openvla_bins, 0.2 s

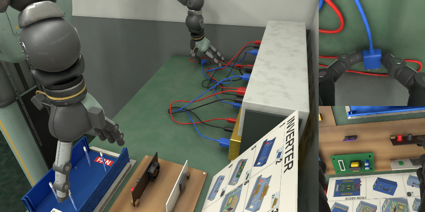R -133 105 484, 7 82 57, 42 -54 73, 126, tips 0 -75 145, 23 74 147, 0 74 147, -23 74 147. L 218 -222 1255, 29 60 74, -86 -18 49, 21, tips 0 20 144, 23 -92 138, 0 -18 146, -23 -91 138. Base. Camera 567, -7 -82 -57

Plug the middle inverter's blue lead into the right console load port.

128 128 128 128 128 128 255 128 128 128 128 128 128 128 128 128 128 128 128 128 127 128 128 128 128 12 128 128 128 128 131 130 128 128 128 128 131 130 128 128 128
